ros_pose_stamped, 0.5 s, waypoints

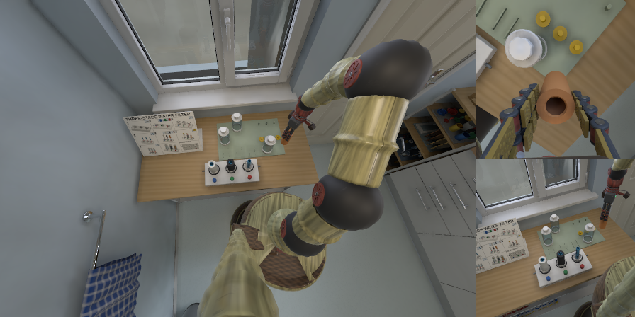R 554 4 243, 1 0 -100, 85 -52 1, 46. Camera 34 203 1063, 35 7 -93, 20 -98 0
pose: {position: {x: 0.5541, y: 0.0039, z: 0.2429}, orientation: {x: 0.873, y: 0.488, z: 0.002, w: 0.002}}
gripper: {position: 0.0461}

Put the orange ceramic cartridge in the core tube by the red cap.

pose: {position: {x: 0.4943, y: 0.0709, z: 0.3019}, orientation: {x: 0.925, y: 0.381, z: 0.002, w: 0.000}}
gripper: {position: 0.0371}
